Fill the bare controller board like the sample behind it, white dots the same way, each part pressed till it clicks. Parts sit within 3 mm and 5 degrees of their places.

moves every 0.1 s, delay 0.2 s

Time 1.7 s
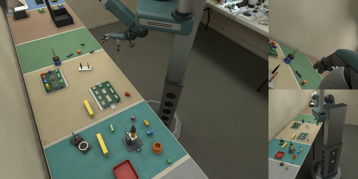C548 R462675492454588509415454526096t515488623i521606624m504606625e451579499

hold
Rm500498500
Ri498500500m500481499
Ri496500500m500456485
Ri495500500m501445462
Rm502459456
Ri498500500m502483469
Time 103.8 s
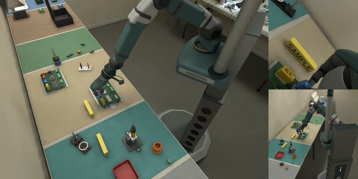C548 R449703416491598517412500452000t518536624i516557625m506545563e525577437

R500505500t502531485i505472485
R500506500
R500505500
R500504500
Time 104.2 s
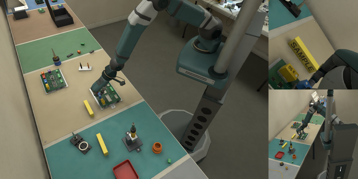C548 R449705416487597520415500447000t518536624i517557625m506545563e524578436

R501506500
hold
hold
hold
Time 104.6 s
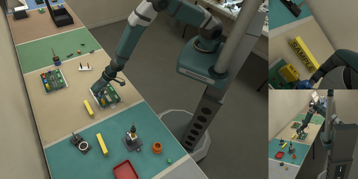C548 R449705416487597519415499447000t518536624i517557625m506545563e524579436

R500501501
R500498501
R500495500
R501494500t502530486i505471485
R501496500
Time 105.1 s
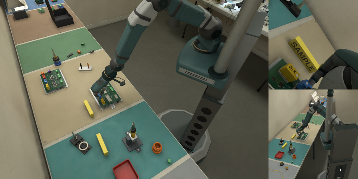C548 R449705416487597520415499447000t518536624i517557625m506545563e524579436

hold
hold
R500499501
R500499501501499500500
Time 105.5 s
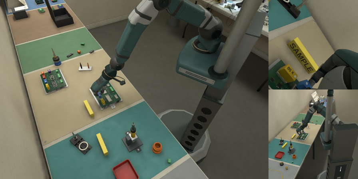C548 R449704416487597520415499447000t518536624i516557625m506545563e525577436

R501500500504495502500
R502502499506491504500
R502503499505493503500
R501504500
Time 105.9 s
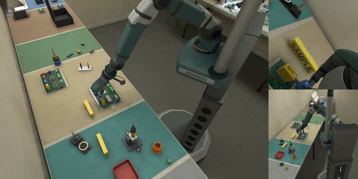C548 R449703416486597521417500445000t518536624i516557625m506545563e525577436

R501505501t501530486
R500505500
R500504500
R501504500
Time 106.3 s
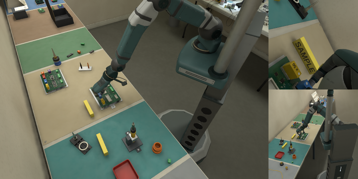C548 R450705416482595525420500440000t518536624i516557625m506545563e524578436

hold
R501502500500500500500
hold
hold
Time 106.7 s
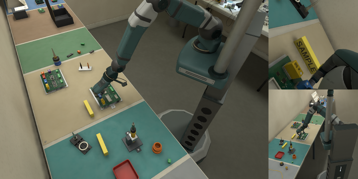C548 R450706416482595524420500440000t517536624i516557625m506545563e524579435

R501508501t503538479i508463477
R500514501t504539478i509461476
R501518500t504540477
R501522500t505540477i509461475
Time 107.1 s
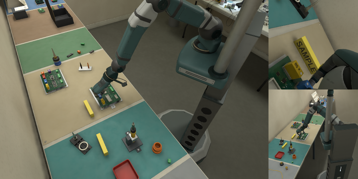C548 R450706416481595524420500440000t516536624i516557625m506545563e523580435

R501522500
R500519500
R500510500
R500501500
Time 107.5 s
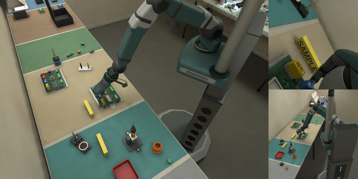C548 R450707416480595524420498440000t515537623i516557625m506545563e523581435

R500499500
R501500500
hold
hold
